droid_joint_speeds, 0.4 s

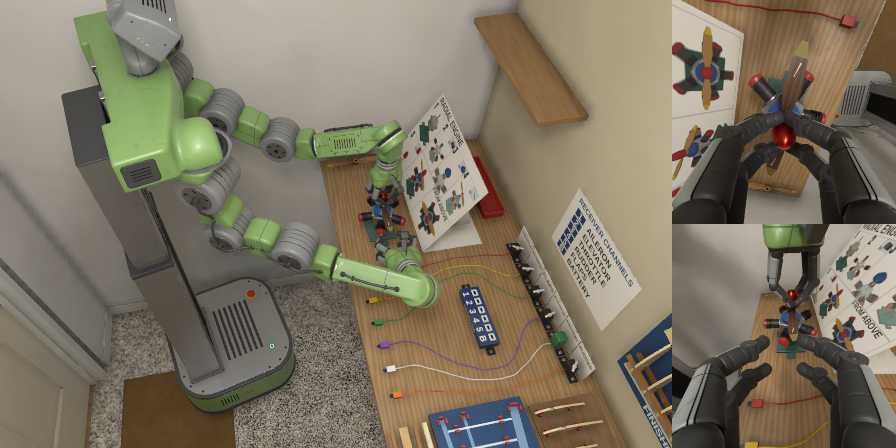R joints 42 8 68 14 124 -153 50, 517 -306 1001, 20 86 -47, 97 -23 0, 30, tips 18 -23 147, 18 23 147, -18 23 147, -18 -23 147. L joints -36 54 1 55 125 141 160, 574 -146 978, 0 -1 -100, -100 2 0, 0, tips 19 6 145, 18 -7 145, -18 -7 145, -18 8 145. Torso joints 743. Base. Camera 51 -987 2195, 24 54 -81, 91 -41 -1

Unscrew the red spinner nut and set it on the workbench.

[0.00, 0.00, 0.00, 0.00, 0.00, 0.00, 0.00, 0.76, 0.000, 0.000, 0.000, 0.000, 0.000, 0.000, 0.000, 0.000, 0.000, 0.000, 0.000, 0.000, 0.00, -0.02, 0.12, 0.00, -0.19, 0.23, -0.22, 1.00, 0.000, 0.000, 0.000, 0.000, 0.000, 0.000, 0.000, 0.000, 0.000, 0.000, 0.000, 0.000, 0.000, 0.000, 0.000, 0.000]
